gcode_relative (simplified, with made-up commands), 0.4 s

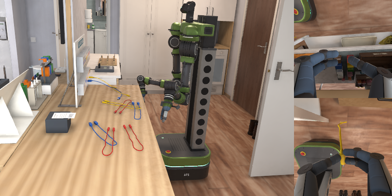R 351 -241 562, -3 -1 -100, 12 -99 0, 5, tips 0 -13 128, 12 9 131, -12 10 131. L 312 579 742, 17 -3 -99, 17 99 0, 21, tips 0 19 129, 12 -18 130, -12 -18 130. Base. Camera 649 2165 1429, -13 -94 -31, -99 13 5

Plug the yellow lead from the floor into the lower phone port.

T1 G91 G1 X0.0 Y0.0 Z11.1 A0.0 B0.0 C0.0 S0.0
T2 G91 G1 X0.0 Y0.0 Z10.5 A0.0 B0.0 C0.0 S20.8
